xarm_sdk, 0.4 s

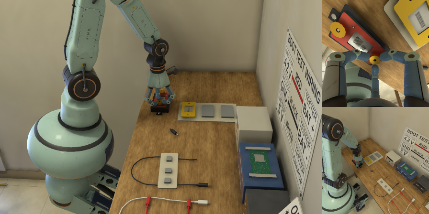R 234 119 37, 1 1 -100, 18 -98 -1, 28, tips 0 -23 132, 18 10 132, -20 10 132. Camera 324 -1144 811, -6 85 -53, 100 4 -4
arm.set_servo_cartesian([233.9, 118.8, 36.7, -179.7, -0.5, 10.6])
arm.set_gripper_position(166)
arm.move_thumb(0.0, -23.0, 132.1)
arm.move_index(17.8, 9.7, 132.1)
arm.move_middle(-19.7, 10.3, 132.3)

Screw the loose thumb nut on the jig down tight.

arm.set_servo_cartesian([233.9, 118.7, 36.7, -180.5, -0.4, 64.2])
arm.set_gripper_position(175)
arm.move_thumb(0.0, -23.2, 132.2)
arm.move_index(19.0, 11.1, 132.1)
arm.move_middle(-19.5, 11.2, 132.3)
